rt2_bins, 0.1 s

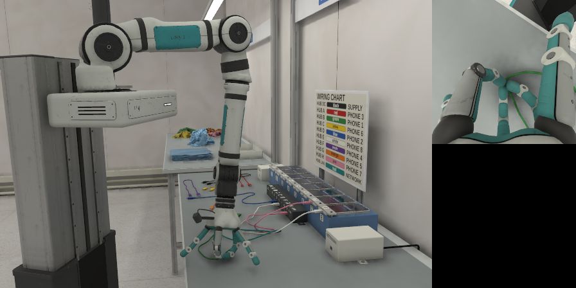R 312 137 862, -1 -32 -95, 1 95 -32, 6, tips 0 -9 131, 107 -35 135, 8 9 132, -8 9 132, -109 -36 132. Base. Camera 586 -832 1366, -27 95 -16, 96 27 -3

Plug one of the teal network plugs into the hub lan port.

0 129 127 128 128 128 128 248 128 128 128 127 128 129 128 128 128 129 128 129 128 128 128 128 128 128
